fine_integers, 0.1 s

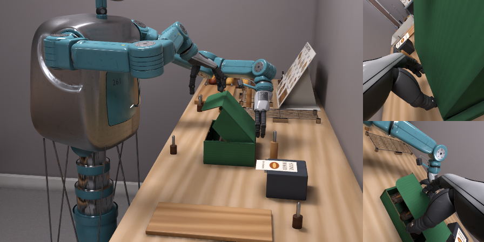R 414 88 222, 3 4 -100, 80 60 5, 85, tips 15 -3 124, 21 96 125, 4 97 125. L 588 160 74, 0 0 -100, -28 96 0, 67, tips 14 -6 125, 21 -88 125, 4 -89 125. Base. Camera 958 -1477 593, -36 89 -28, 93 38 0
41439,8752,22157,14011,27973,761,8459,1520,-290,12442,2094,9648,12540,413,9690,12506,58826,15984,7368,4518,-31073,8,6750,1446,-587,12451,2094,-8822,12519,440,-8851,12528,0,0,0

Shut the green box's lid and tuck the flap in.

44352,10110,21666,15899,26368,1512,8447,1487,-254,12479,2096,9645,12542,395,9689,12494,58809,15982,7364,4519,-31075,8,6851,1488,-586,12450,2151,-8823,12513,441,-8784,12533,1,0,0
